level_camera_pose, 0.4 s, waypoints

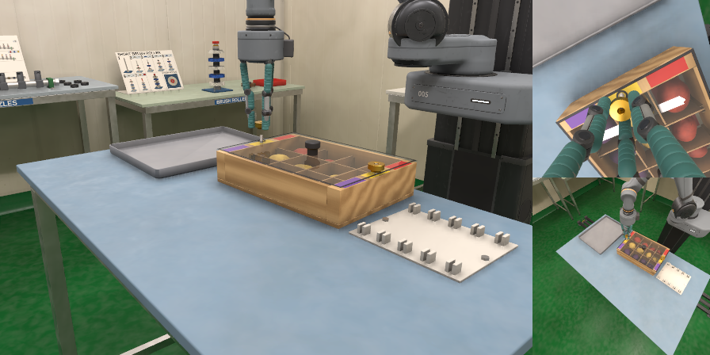R -12 215 1039, 0 100 0, 57 0 82, 28. Base. Camera 336, 0 32 95, 100 0 0
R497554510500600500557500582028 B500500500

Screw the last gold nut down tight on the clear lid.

R497554510500600500559500581000 B500499500
